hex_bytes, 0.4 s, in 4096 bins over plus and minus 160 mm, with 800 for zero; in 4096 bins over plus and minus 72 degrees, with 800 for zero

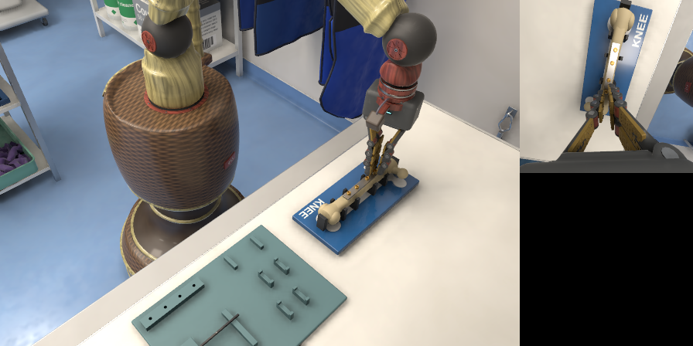R 239 651 660, 0 100 0, -84 0 54, 7. Base. Camera 730, 0 72 70, 100 0 0

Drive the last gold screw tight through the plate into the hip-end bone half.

81D7BA803802805DA7FF8800800800
